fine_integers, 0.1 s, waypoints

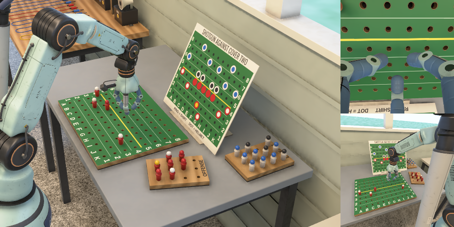R 352 303 106, 0 5 -100, 24 97 5, 29, tips 0 -22 146, 20 11 147, -19 11 146. Base. Camera 190 -1247 1092, 17 82 -55, 98 -20 1
35164,30337,10564,-3810,-31066,-762,2913,0,-2231,14619,1983,1147,14680,-1940,1136,14630,0,0,0

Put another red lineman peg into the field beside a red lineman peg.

38486,23717,10587,-3819,-31055,-650,2922,0,-2228,14624,1976,1135,14685,-2005,1189,14553,0,-1,0
